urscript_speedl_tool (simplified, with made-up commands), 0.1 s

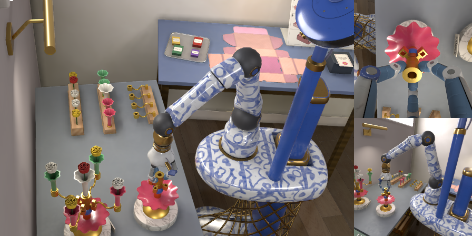R 60 1270 1073, 1 100 0, -99 1 10, 25, tips 0 -22 146, 17 9 146, -18 10 146. Base. Camera 1489, 7 68 73, 100 -10 0

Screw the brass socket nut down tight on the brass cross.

speedl(in_tool([-0.006, -0.006, -0.008, 0.02, 0.01, 2.00]), a=5)
rq_move(237)
set_thumb([0.000, 0.000, 0.000])
set_index([0.000, 0.000, 0.000])
set_middle([0.000, 0.000, 0.000])
set_base([0.000, 0.000, 0.00])
